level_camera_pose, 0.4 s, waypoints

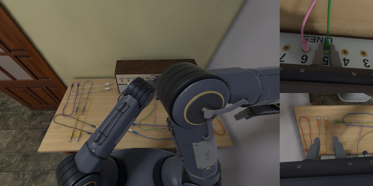R 389 390 191, -1 99 10, -99 0 -10, 29. L 106 702 581, -2 88 48, -100 0 -3, 13. Base. Head 0 52. Camera 773, 0 79 61, 100 0 0
R597597298499599510401500490029 L526676395498588548400500497013 B500500500 E500500

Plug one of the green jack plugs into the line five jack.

R597597298499599511401500490029 L526675397498587550400500497000 E500498
